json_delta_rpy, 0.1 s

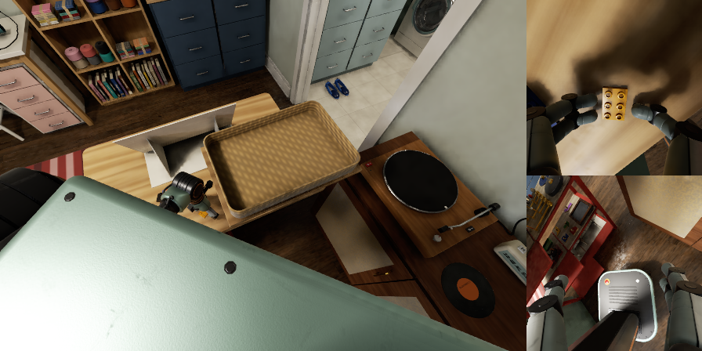R 170 -175 765, 48 34 -81, 0 -92 -39, 126, tips 0 -75 146, 12 74 147, -12 74 147. L 291 341 846, 0 2 -100, -17 -99 -2, 42, tips 0 30 130, 12 -28 131, -12 -29 131. Base. Camera 110 25 1669, 44 17 -88, 37 -93 0

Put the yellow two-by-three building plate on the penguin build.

{"left": {"position": {"x": 0.5, "y": -0.5, "z": -0.7}, "grip": 0.15, "thumb": {"thumb_x": 0.0, "thumb_y": -4.0, "thumb_z": 0.0}, "index": {"index_x": 0.0, "index_y": 3.0, "index_z": 0.0}, "middle": {"middle_x": 0.0, "middle_y": 3.0, "middle_z": 0.0}}}
